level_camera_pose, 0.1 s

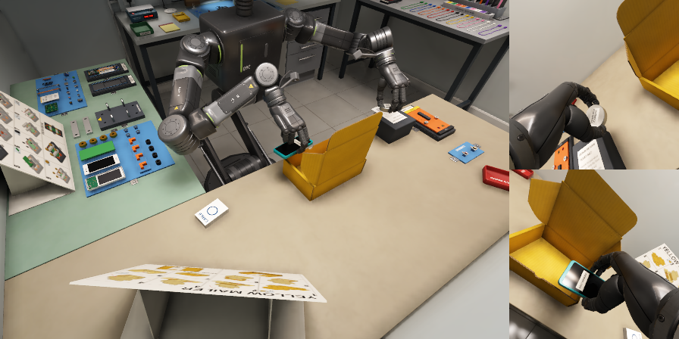R 120 579 657, 8 99 -10, 61 -13 -78, 53, tips 14 10 124, 24 78 125, 6 78 125, -10 43 56, -22 42 51. L 459 551 822, 8 98 -19, -37 20 91, 42, tips 16 -15 125, 24 -71 125, 6 -74 125, -10 -43 56, -22 -42 51. Base. Camera 1524, 0 73 69, 100 1 0
R530645414508599490561487422053t500500500i500500500m500500500r500500500l500500500 L615638456508598481463520591042t500500500i500500500m500500500r500500500l500500500 B500500500

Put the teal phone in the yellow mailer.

R544646422508599489560486421038t501519498i499491499m500491498 L615638456508598481463521591028t501486498i499506499m500507498
